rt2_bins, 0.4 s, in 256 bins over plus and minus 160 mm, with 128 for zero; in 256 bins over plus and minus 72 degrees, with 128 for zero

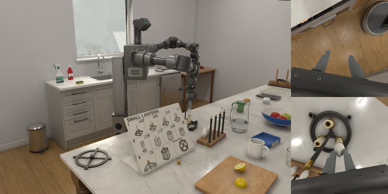R 474 -267 143, 1 0 -100, 9 100 0, 21. L 589 402 271, 0 0 -100, -99 -13 0, 50. Base. Camera 239 -1911 683, -6 96 -27, 100 6 0

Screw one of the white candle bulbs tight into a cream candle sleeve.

0 128 128 128 128 128 129 176 128 128 128 128 128 128 140 128 128 128
